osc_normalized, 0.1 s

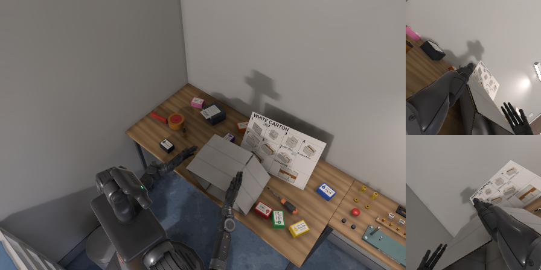R 475 29 956, 15 99 0, 95 -14 28, 29, tips 55 104 75, 26 141 100, 4 154 102, -18 145 97, -44 121 86. L 428 228 933, 52 -85 8, -84 -52 -18, 26, tips 55 -104 74, 27 -140 101, 5 -150 106, -18 -145 97, -39 -122 85. Base. Camera -23 -523 2273, 36 51 -78, 79 -61 -3

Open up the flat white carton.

[0.000, 0.000, 0.000, 0.000, 0.000, 0.000, 0.41, 0.000, 0.000, 0.000, 0.000, 0.000, 0.000, 0.000, 0.000, 0.000, 0.000, 0.000, 0.000, 0.008, 0.001, 0.001, 0.000, 0.000, 0.000, 0.000, 0.000, 0.000, 0.44, 0.000, 0.000, 0.000, 0.000, 0.000, 0.000, 0.000, 0.000, 0.000, 0.000, 0.000, 0.000, 0.000, 0.000, 0.000, 0.000, 0.000, 0.000]
